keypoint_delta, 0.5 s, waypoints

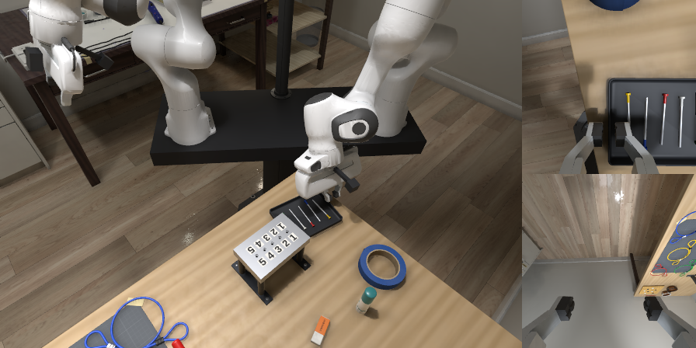R -435 416 622, -29 93 -23, 62 0 -78, 80. L 205 745 594, 22 90 -37, -87 0 -50, 14. Camera 799, 0 74 67, 100 0 0

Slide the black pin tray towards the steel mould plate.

R500500500 L499529501501500499501500499
